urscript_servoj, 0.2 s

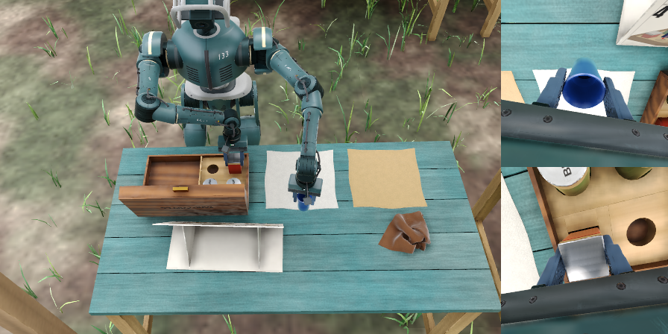R joints 96 -1 -107 96 80 -74 101, 397 84 83, 24 0 -97, -1 -100 0, 50. L joints 103 30 -122 44 116 -81 -5, 620 341 152, 0 1 -100, -24 -97 -1, 51. Torso joints 371. Base. Camera 1467 207 1558, -58 -3 -82, 1 100 -4
servoj([1.6804, -0.0242, -1.8659, 1.6828, 1.4044, -1.2989, 1.7627]) # right
rq_move(140) # right
servoj([1.7939, 0.5169, -2.1290, 0.7628, 2.0243, -1.4196, -0.0853]) # left
rq_move(137) # left
set_torso([0.371])
set_base([0.000, 0.000, 0.0000])

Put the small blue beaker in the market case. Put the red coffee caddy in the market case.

servoj([1.6636, -0.0293, -1.8789, 1.6800, 1.3858, -1.2894, 1.7719]) # right
rq_move(158) # right
servoj([1.7946, 0.5174, -2.1291, 0.7639, 2.0241, -1.4197, -0.0849]) # left
rq_move(142) # left
